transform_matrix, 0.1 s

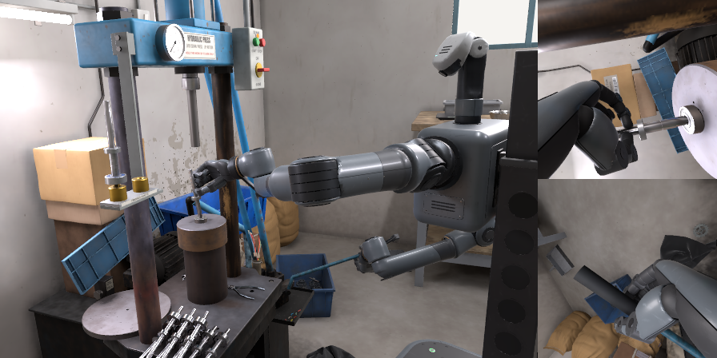R 431 -154 513, 79 -61 0, -12 -16 -98, 18, tips 17 30 124, 25 63 124, 6 64 125, -14 64 121. L 645 429 847, 43 77 -47, -90 40 -17, 0, tips 17 -34 108, 24 -53 110, 6 -45 63, -14 -43 56. Base. Camera -315 1150 1168, 66 -71 -24, -74 -67 -4
right matrix: -0.600 -0.122 0.790 0.431 -0.773 -0.164 -0.612 -0.154 0.204 -0.979 0.004 0.513; gripper: 0.018; thumb: 0.017 0.030 0.124; index: 0.025 0.063 0.124; middle: 0.006 0.064 0.125; ring: -0.014 0.064 0.121
left matrix: -0.063 -0.900 0.432 0.645 -0.498 0.403 0.768 0.429 -0.865 -0.167 -0.474 0.847; gripper: 0.000; thumb: 0.017 -0.034 0.108; index: 0.024 -0.053 0.110; middle: 0.006 -0.045 0.063; ring: -0.014 -0.043 0.056
base: 0.000 0.000 0.000

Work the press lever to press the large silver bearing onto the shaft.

right matrix: -0.600 -0.122 0.791 0.431 -0.773 -0.164 -0.612 -0.154 0.204 -0.979 0.004 0.513; thumb: 0.017 0.030 0.123; index: 0.025 0.064 0.125; middle: 0.006 0.064 0.124
left matrix: -0.063 -0.900 0.431 0.644 -0.499 0.403 0.768 0.428 -0.865 -0.167 -0.474 0.846; thumb: 0.020 -0.044 0.104; index: 0.023 -0.043 0.103; ring: -0.013 -0.042 0.057
